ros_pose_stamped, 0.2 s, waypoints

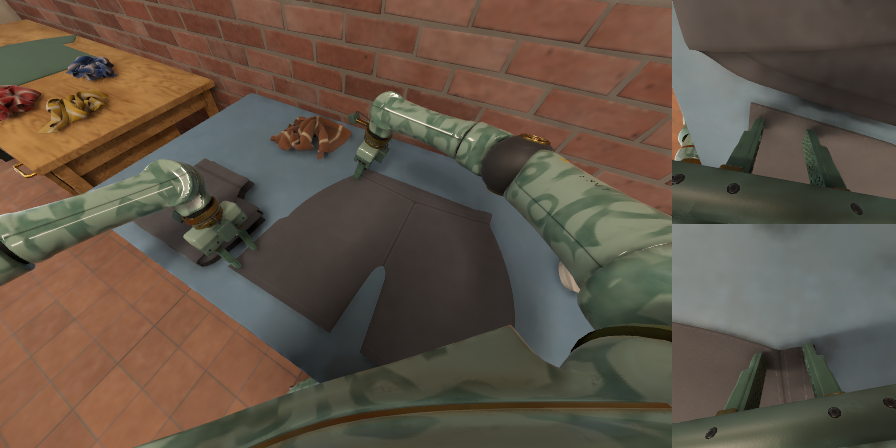R 665 -233 18, 17 18 -97, 71 -70 -1, 42. L 457 130 20, -26 -25 -93, 70 -71 0, 44. Base. Head -15 55. Camera 162 -19 498, 55 -15 -82, -26 -97 0
right_pose: {position: {x: 0.6647, y: -0.2325, z: 0.0181}, orientation: {x: -0.915, y: -0.382, z: -0.117, w: 0.052}}
right_gripper: {position: 0.0420}
left_pose: {position: {x: 0.4567, y: 0.1300, z: 0.0204}, orientation: {x: 0.910, y: 0.373, z: -0.168, w: 0.067}}
left_gripper: {position: 0.0440}
base: {forward: 0.0000, left: 0.0000, turn_left: 0.000}
head: {pan: -0.260, tilt: 0.960}

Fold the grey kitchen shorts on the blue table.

right_pose: {position: {x: 0.6644, y: -0.2325, z: 0.0161}, orientation: {x: -0.915, y: -0.382, z: -0.117, w: 0.052}}
left_pose: {position: {x: 0.4574, y: 0.1299, z: 0.0184}, orientation: {x: 0.910, y: 0.373, z: -0.168, w: 0.067}}
base: {forward: 0.0000, left: 0.0001, turn_left: 0.000}
